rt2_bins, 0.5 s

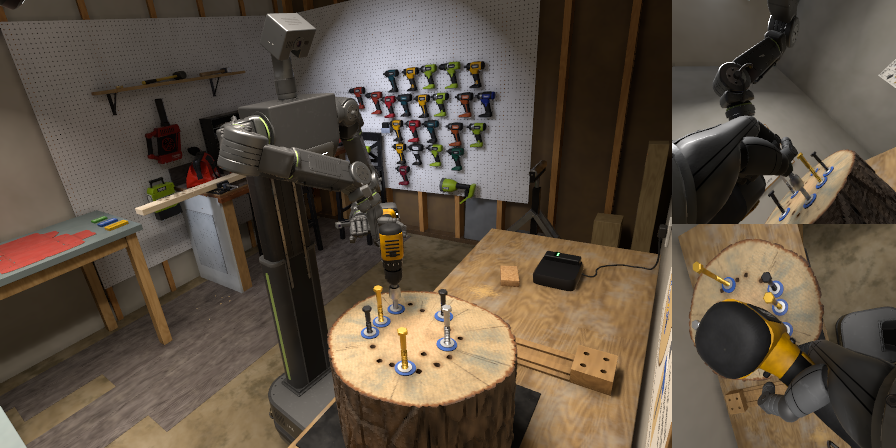R 537 -82 1117, 79 46 -41, -22 -42 -88, 5, tips 28 26 94, 19 52 86, 4 36 76, -8 31 71, -23 44 69. L 370 -81 1061, 57 -59 -57, -37 44 -82, 0, tips 29 -55 86, 17 -35 54, 5 -34 54, -8 -32 49, -18 -32 45. Base. Camera 1113 -817 1566, -69 62 -38, 70 71 -12

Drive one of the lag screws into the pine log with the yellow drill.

0 128 128 124 128 128 128 255 128 128 128 127 127 128 128 128 128 128 128 128 129 129 127 128 128 124 128 128 128 255 128 128 128 128 128 128 128 128 128 128 128 128 128 128 128 128 128 128
